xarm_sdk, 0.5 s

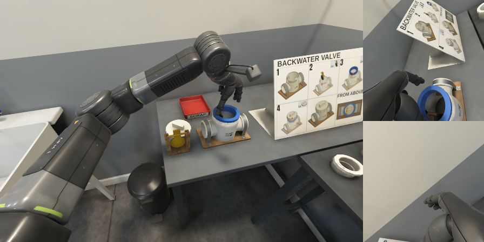R 439 -470 381, 98 0 -21, -1 -100 -1, 96, tips 15 -12 123, 21 106 124, 4 106 125, -13 107 122, -28 104 102. L 602 9 157, 0 1 -100, -87 49 1, 96, tips 15 13 123, 24 -102 125, 6 -106 125, -10 -40 66, -21 -39 59. Base. Head 18 33. Camera 164 25 464, 69 26 -67, 30 -95 -5
right.set_servo_cartesian([439.0, -469.9, 380.9, -176.1, -77.6, -4.1])
right.set_gripper_position(850)
right.move_thumb(14.9, -12.0, 123.1)
right.move_index(21.1, 105.6, 124.2)
right.move_middle(3.9, 106.3, 125.3)
right.move_ring(-12.6, 106.7, 121.6)
right.move_little(-28.2, 104.4, 102.2)
left.set_servo_cartesian([602.2, 8.8, 157.5, 179.7, 0.2, -119.5])
left.set_gripper_position(850)
left.move_thumb(15.1, 12.7, 122.8)
left.move_index(23.8, -102.3, 125.4)
left.move_middle(6.3, -106.5, 125.1)
left.move_ring(-10.1, -40.2, 66.2)
left.move_little(-21.3, -39.5, 59.1)
base.move(0.0, 0.0, 0.0)
head.move(17.9, 33.0)

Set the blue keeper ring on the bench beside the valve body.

right.set_servo_cartesian([438.9, -469.9, 380.9, -176.4, -77.6, -3.9])
left.set_servo_cartesian([602.8, 8.7, 146.3, 179.7, 0.2, -119.5])
left.move_index(24.0, -106.0, 124.0)
left.move_middle(6.3, -106.3, 124.8)
left.move_ring(-10.2, -40.7, 65.3)
left.move_little(-21.0, -39.5, 59.2)
